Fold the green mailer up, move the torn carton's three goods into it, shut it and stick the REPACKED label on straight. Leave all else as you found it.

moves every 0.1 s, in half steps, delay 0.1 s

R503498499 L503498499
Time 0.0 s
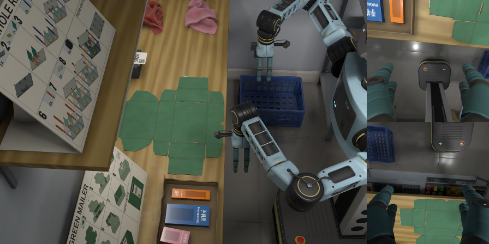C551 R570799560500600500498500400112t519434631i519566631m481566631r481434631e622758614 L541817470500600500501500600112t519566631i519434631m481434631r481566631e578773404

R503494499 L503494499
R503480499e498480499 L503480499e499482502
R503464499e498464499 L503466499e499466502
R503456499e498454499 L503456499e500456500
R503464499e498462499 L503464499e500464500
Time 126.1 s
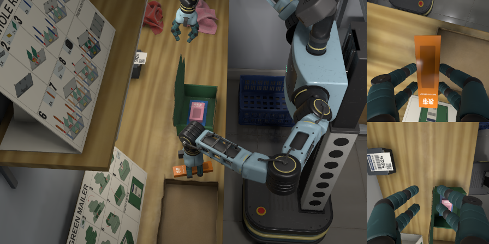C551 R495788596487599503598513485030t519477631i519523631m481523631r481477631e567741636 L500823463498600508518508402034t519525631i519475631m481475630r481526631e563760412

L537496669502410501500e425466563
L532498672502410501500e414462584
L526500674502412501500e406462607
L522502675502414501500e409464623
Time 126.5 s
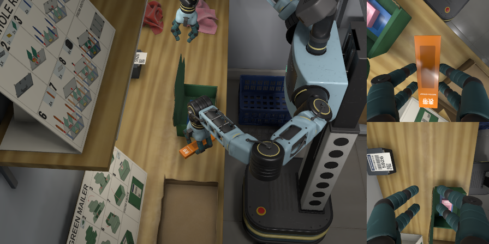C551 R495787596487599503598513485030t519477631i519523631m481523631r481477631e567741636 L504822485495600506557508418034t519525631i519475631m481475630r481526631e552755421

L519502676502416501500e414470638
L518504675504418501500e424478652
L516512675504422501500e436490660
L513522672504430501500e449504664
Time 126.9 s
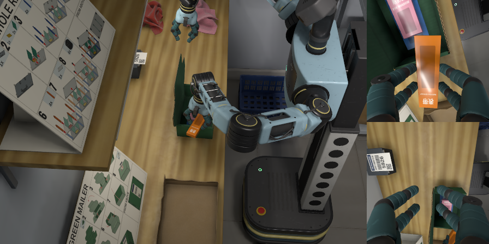C551 R495788597487599503598513485030t519477631i519523631m481523631r481477631e567741636 L506823513493600503588508452034t519525631i519475631m481475630r481526631e538749442

L509540658504448501500e462520658
L504558635504466501500
L501570594
L500572555
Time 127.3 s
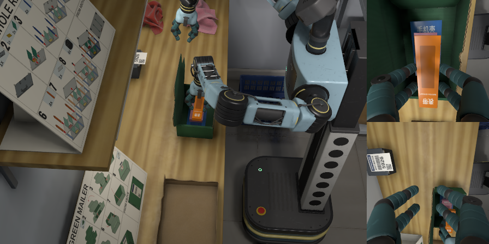C551 R495788597487599503598513485030t519477631i519523631m481523631r481477631e567741636 L507830540492600500598508484034t519525631i519475631m481475630r481526631e530751467

L500560525
L501546509
L501530503
L502518501
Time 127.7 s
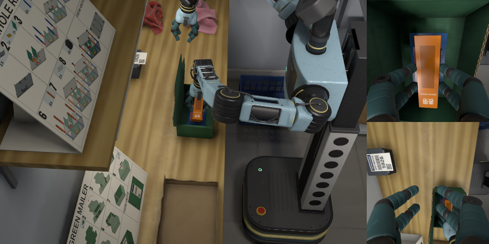C551 R495788597487599503598513485030t519477631i519523631m481523631r481477631e567741636 L507839545492600501599508486034t519525631i519475631m481475630r481526631e529757475

L503510499
hold
hold
hold
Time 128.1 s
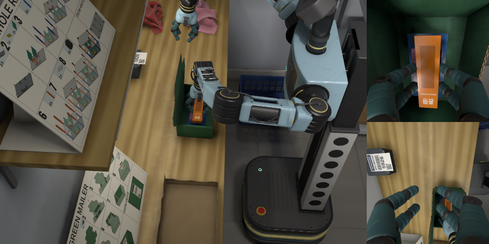C551 R495788597487599502598513485030t519477631i519523631m481523631r481477631e567741636 L507841545491600501599509486034t519525631i519475631m481475630r481526631e529758475

hold
hold
hold
R501498496 L501498496
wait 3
R503498497
hold
hold
Rt500502500i500495499m500496499r500505499 Lt500498499i500503499m500503499r500497499
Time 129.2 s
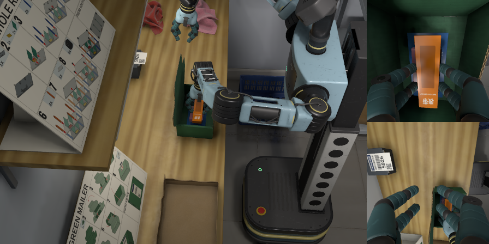C551 R495788596487599502598513485030t519477631i519523631m481523631r481477631e567741636 L507841545491600501599509486034t519525631i519475631m481475630r481526631e529758475

Rt500511497i500482494m500482494r500518494 Lt500499500i500499500m500499500r500499500
Rt500503500i500495499m500495499r500505499 Lt500502500i500498500m500498500r500502500
Rt500512496i500482493m500482493r500518493 Lt500504500i500496500m500496500r500504500
Rt500497501i500504502m500504502r500496502 Lt500508500i500494500m500493500r500507500
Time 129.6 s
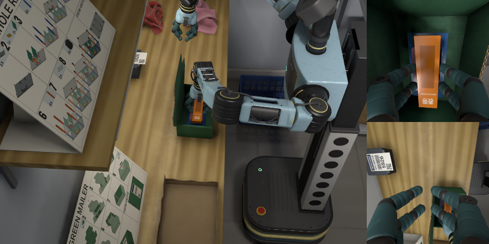C551 R495787596487599502598513485014t519483630i519513629m481513629r481487629e567741636 L507841545491600501599509486037t519526631i519473631m481473631r481527631e529758475

Rt500498502i500506503m500506503r500494503
Rr500490504 Lt500504500
Rt500498501
hold
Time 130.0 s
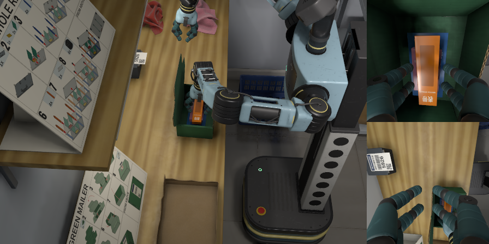C551 R495787596487599502598513485018t519482631i519516631m481516631r481484631e567741636 L507841545491600501599509486049t519533631i519468631m481467631r481533631e529758475

hold
L501488496
L503466497
L502436494
L504406489e508454482
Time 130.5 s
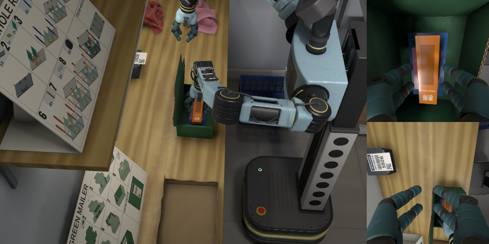C551 R495788596487599502598513485020t519482631i519517631m481518631r481482631e567741636 L507839545491600502599509486049t519533631i519468631m481467631r481533631e529758474

L499394466e514442460
L494402430499500502500e517446432
R501498485 L489424399e521460403
R497498461 L483446371e525476384
